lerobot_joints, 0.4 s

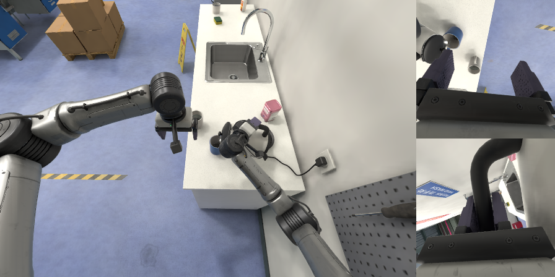R joints 30 11 -42 91 -48 -87 -7, 619 -187 269, 75 -63 -20, -4 26 -97, 23. L joints 86 32 -83 106 87 -95 74, 495 102 382, 0 0 -100, 0 100 0, 94. Torso joints 601. Camera 226 2 823, 49 1 -87, 2 -100 0
{"right_j1.pos": 30.4, "right_j2.pos": 11.4, "right_j3.pos": -42.3, "right_j4.pos": 91.0, "right_j5.pos": -48.3, "right_j6.pos": -87.4, "right_j7.pos": -6.9, "right_grip.pos": 24, "left_j1.pos": 85.5, "left_j2.pos": 31.6, "left_j3.pos": -83.2, "left_j4.pos": 105.5, "left_j5.pos": 87.5, "left_j6.pos": -95.3, "left_j7.pos": 73.7, "left_grip.pos": 100, "t1.pos": 601.2}

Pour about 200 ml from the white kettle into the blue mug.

{"right_j1.pos": 31.4, "right_j2.pos": 10.8, "right_j3.pos": -43.5, "right_j4.pos": 90.3, "right_j5.pos": -49.9, "right_j6.pos": -88.4, "right_j7.pos": -9.0, "right_grip.pos": 0, "left_j1.pos": 85.5, "left_j2.pos": 31.5, "left_j3.pos": -83.2, "left_j4.pos": 105.4, "left_j5.pos": 87.4, "left_j6.pos": -95.3, "left_j7.pos": 73.6, "left_grip.pos": 100, "t1.pos": 601.6}
